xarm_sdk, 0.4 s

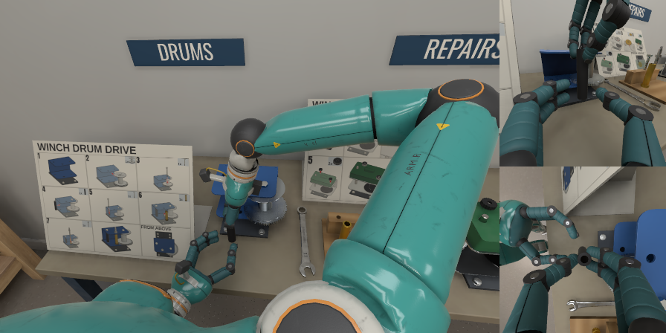R 406 -147 132, 4 25 -97, 98 -20 -1, 9, tips 0 -14 144, 12 14 146, -12 11 146. L 375 -122 76, 79 -61 0, -61 -79 -1, 38, tips 0 28 145, 12 -27 147, -12 -27 147. Base. Camera -11 -182 648, 75 -4 -66, -10 -99 -6
right.set_servo_cartesian([405.7, -147.4, 131.6, -179.2, -14.9, 78.0])
right.set_gripper_position(61)
right.move_thumb(0.0, -13.7, 144.5)
right.move_index(11.5, 13.7, 146.2)
right.move_middle(-11.5, 11.2, 146.3)
left.set_servo_cartesian([375.3, -122.4, 76.1, -101.3, -89.5, -116.2])
left.set_gripper_position(257)
left.move_thumb(0.0, 28.2, 145.4)
left.move_index(11.5, -26.9, 146.8)
left.move_middle(-11.5, -27.3, 146.6)
base.move(0.0, 0.0, 0.0)

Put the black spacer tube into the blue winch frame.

right.set_servo_cartesian([405.4, -146.3, 119.5, -179.4, -15.2, 78.6])
right.set_gripper_position(0)
right.move_thumb(0.0, 3.9, 136.0)
right.move_index(11.5, -1.3, 140.2)
right.move_middle(-11.5, -2.3, 140.4)
left.set_servo_cartesian([375.4, -122.4, 75.5, -106.0, -89.5, -111.5])
left.move_thumb(0.0, 28.4, 145.2)
left.move_index(11.5, -26.6, 146.0)
left.move_middle(-11.5, -27.5, 146.4)
base.move(-0.1, 0.0, 0.0)
